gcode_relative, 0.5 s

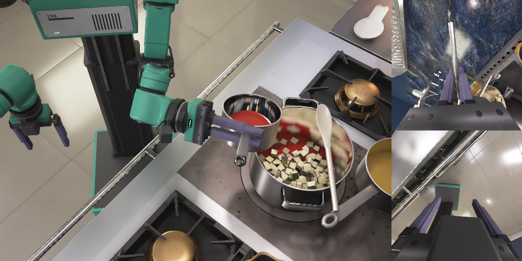R 376 -120 146, 0 0 -100, 0 -100 0, 80. L 544 352 364, 46 88 9, 50 -17 -85, 10. Camera 945 201 1012, -55 5 -83, 9 100 0

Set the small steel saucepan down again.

T1 G91 G1 X-0.1 Y-0.4 Z0.0
T2 G91 G1 X0.7 Y-79.1 Z-32.1 A4.2 B12.2 C-9.2 S0.0
